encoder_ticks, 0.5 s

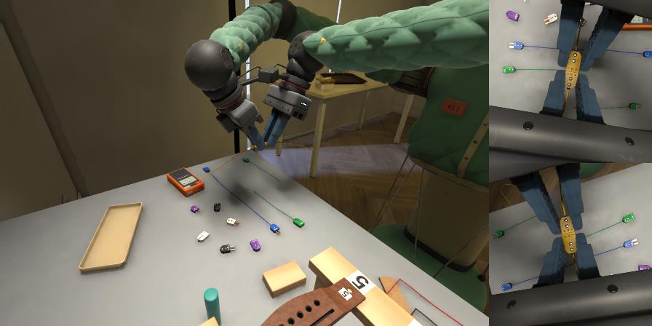R joints 115 28 -117 80 -44 101 46, 807 -138 168, -51 1 -86, 1 100 0, 16. L joints 112 15 -102 101 82 -78 87, 775 -138 169, 45 -1 -89, -1 -100 0, 15. Torso joints 469. Camera 1074 318 417, -39 -77 -50, -89 46 -2
3354,2362,714,2960,1542,3196,2566,16,3324,2221,888,3198,2987,1166,3034,15,469

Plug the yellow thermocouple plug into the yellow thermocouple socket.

3354,2362,714,2959,1541,3196,2565,0,3322,2224,890,3200,2988,1168,3035,34,469
